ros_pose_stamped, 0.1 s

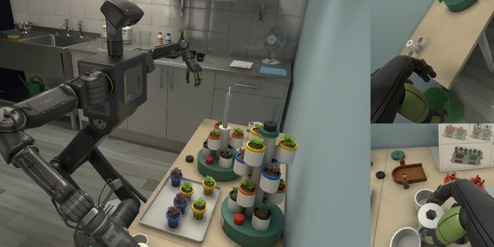R 396 -539 66, 27 46 -85, 87 -50 0, 42, tips 15 17 125, 24 74 126, 7 74 126, -10 40 66, -21 39 59. L 203 537 213, 0 0 -100, -86 50 0, 62, tips 15 -9 125, 24 -85 125, 6 -85 125, -10 -40 66, -21 -39 59. Base. Camera 649 -1027 734, -26 86 -44, 95 32 6
right_pose: {position: {x: 0.3958, y: -0.5395, z: 0.0664}, orientation: {x: -0.832, y: -0.480, z: -0.240, w: 0.137}}
right_gripper: {position: 0.0424}
right_thumb: {thumb_x: 0.0155, thumb_y: 0.0168, thumb_z: 0.1247}
right_index: {index_x: 0.0237, index_y: 0.0743, index_z: 0.1257}
right_middle: {middle_x: 0.0065, middle_y: 0.0741, middle_z: 0.1257}
right_ring: {ring_x: -0.0098, ring_y: 0.0399, ring_z: 0.0660}
right_little: {little_x: -0.0211, little_y: 0.0391, little_z: 0.0595}
left_pose: {position: {x: 0.2030, y: 0.5368, z: 0.2133}, orientation: {x: -0.498, y: 0.867, z: -0.001, w: 0.002}}
left_gripper: {position: 0.0616}
left_thumb: {thumb_x: 0.0150, thumb_y: -0.0085, thumb_z: 0.1245}
left_index: {index_x: 0.0237, index_y: -0.0850, index_z: 0.1254}
left_middle: {middle_x: 0.0059, middle_y: -0.0853, middle_z: 0.1252}
left_ring: {ring_x: -0.0098, ring_y: -0.0401, ring_z: 0.0662}
left_little: {little_x: -0.0210, little_y: -0.0394, little_z: 0.0594}
base: {forward: 0.0000, left: 0.0000, turn_left: 0.000}

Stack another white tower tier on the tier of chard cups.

right_pose: {position: {x: 0.3957, y: -0.5395, z: 0.0664}, orientation: {x: -0.832, y: -0.480, z: -0.240, w: 0.137}}
right_gripper: {position: 0.0254}
right_thumb: {thumb_x: 0.0154, thumb_y: 0.0287, thumb_z: 0.1228}
right_index: {index_x: 0.0229, index_y: 0.0680, index_z: 0.1249}
right_middle: {middle_x: 0.0066, middle_y: 0.0683, middle_z: 0.1238}
right_ring: {ring_x: -0.0098, ring_y: 0.0409, ring_z: 0.0640}
right_little: {little_x: -0.0211, little_y: 0.0391, little_z: 0.0575}
left_pose: {position: {x: 0.2030, y: 0.5369, z: 0.2132}, orientation: {x: -0.498, y: 0.867, z: -0.001, w: 0.002}}
left_gripper: {position: 0.0618}
left_thumb: {thumb_x: 0.0151, thumb_y: -0.0080, thumb_z: 0.1245}
left_index: {index_x: 0.0236, index_y: -0.0858, index_z: 0.1254}
left_middle: {middle_x: 0.0058, middle_y: -0.0852, middle_z: 0.1252}
left_ring: {ring_x: -0.0099, ring_y: -0.0400, ring_z: 0.0659}
left_little: {little_x: -0.0207, little_y: -0.0394, little_z: 0.0594}
base: {forward: -0.0001, left: -0.0001, turn_left: 0.000}
